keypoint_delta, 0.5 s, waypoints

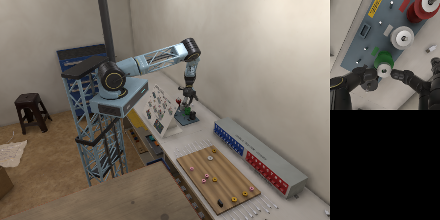R 177 1047 1743, -1 100 0, 55 0 84, 28, tips 0 -29 158, 30 111 168, 0 22 161, -30 116 164. Base. Camera 1156, -1 53 85, 100 2 0

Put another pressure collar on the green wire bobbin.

R500522500508499512492499487t500502499i500499500m500497499r500500500 B500500500
